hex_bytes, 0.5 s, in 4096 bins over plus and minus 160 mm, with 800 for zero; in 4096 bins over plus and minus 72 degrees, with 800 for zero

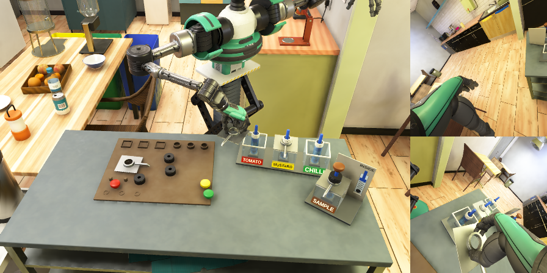R 102 795 1003, 0 100 -1, 98 0 19, 37, tips 15 17 124, 25 69 125, 6 70 125, -10 42 56, -22 42 51. L 676 520 1491, 0 100 0, -65 0 76, 96, tips 15 12 123, 21 -106 124, 4 -106 125, -13 -107 122, -28 -104 102. Base. Camera 985, -1 64 77, 100 1 0

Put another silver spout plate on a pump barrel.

96CC6A7538057F9651C3E800800800800800800800800800800800800800800800800800800800800800000800800800800800800800800800800800800800800800800800800
